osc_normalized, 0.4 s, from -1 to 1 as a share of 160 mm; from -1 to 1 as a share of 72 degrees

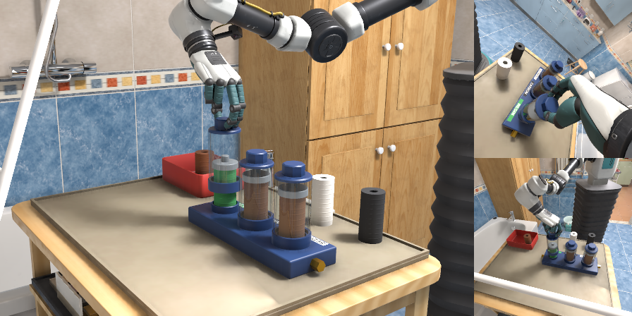R 496 -485 1033, 1 1 -100, 40 92 1, 29, tips 16 24 124, 24 68 125, 6 69 125, -10 42 56, -22 42 51. Base. Camera 1429 112 1244, -83 -50 -25, -52 85 0

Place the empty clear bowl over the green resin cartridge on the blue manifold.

[0.004, 0.000, -0.173, -0.003, -0.001, 0.090, 0.69, 0.000, 0.000, 0.000, 0.000, 0.000, 0.000, 0.000, 0.000, 0.000, 0.000, 0.000, 0.000, 0.000, 0.000, 0.000, 0.000, 0.000, 0.000]
